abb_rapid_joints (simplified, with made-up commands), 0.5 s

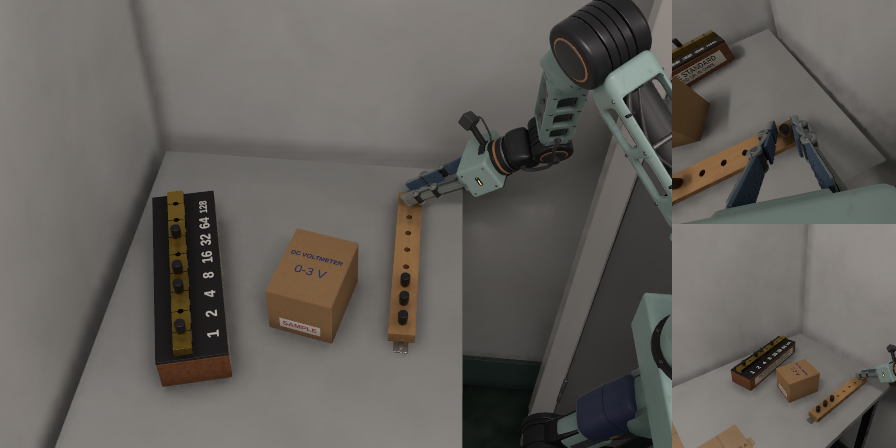R joints 35 44 -29 122 118 54 34, 440 -392 853, 74 -17 -65, -22 -98 0, 26. Torso joints 323. Base. Camera 472 706 1907, 7 -69 -72, -99 -10 0
MoveAbsJ [34.6,43.6,-28.9,121.8,118.2,53.9,33.8], v10, fine, tool0;
g_MoveTo 25.9;
Set_torso [323.4];
Set_base [0.0,0.0,0.0];

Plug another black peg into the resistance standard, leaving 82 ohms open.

MoveAbsJ [34.7,44.2,-28.8,121.6,118.5,54.3,33.5], v10, fine, tool0;
g_MoveTo 0.0;
Set_base [-0.1,0.0,0.0];
